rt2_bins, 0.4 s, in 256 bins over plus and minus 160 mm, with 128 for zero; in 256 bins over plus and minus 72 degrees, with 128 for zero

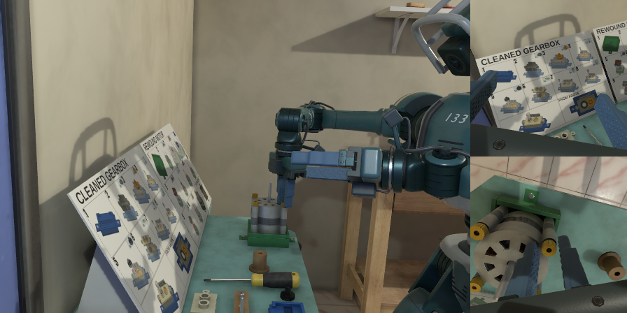R 427 -145 123, 0 0 -100, -35 94 0, 23. L 477 219 297, 89 -45 -7, -44 -81 -38, 110. Base. Camera 670 921 453, -10 -98 -20, -99 9 4

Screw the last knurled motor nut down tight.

0 128 128 129 128 128 109 239 128 128 128 128 128 128 0 128 128 128
